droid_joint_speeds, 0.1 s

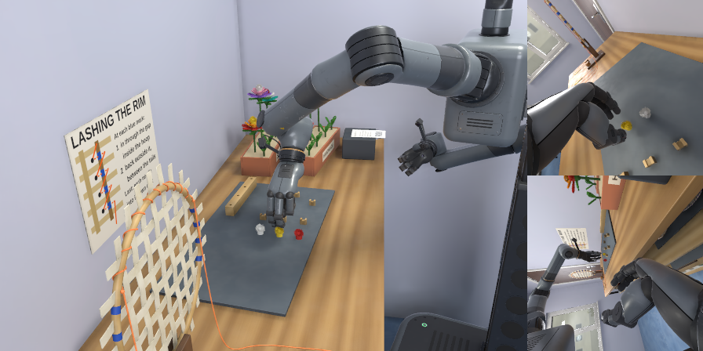R joints -43 15 -10 111 -75 83 -160, 217 -57 941, -34 83 44, 64 55 -53, 50, tips 17 13 124, 27 79 125, 6 80 125, -16 80 121. L joints 98 86 -123 105 -106 82 -42, 442 427 921, 0 0 -100, 18 -98 0, 30, tips 17 -23 124, 26 -70 124, 6 -70 124, -13 -41 67. Torso joints 681. Base. Camera -25 1328 1491, 45 -79 -41, -88 -47 -5

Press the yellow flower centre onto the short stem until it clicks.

[0.00, 0.00, 0.00, 0.00, 0.00, 0.00, 0.00, 0.48, 0.000, 0.000, 0.000, 0.000, 0.000, 0.000, 0.000, 0.000, 0.000, 0.000, 0.000, 0.000, -0.15, -0.13, 0.00, -0.11, -0.02, -0.13, 0.06, 0.69, 0.000, 0.000, 0.000, 0.000, 0.000, 0.000, 0.000, 0.000, 0.000, 0.000, 0.000, 0.000, 0.000, 0.000, 0.000, 0.00]
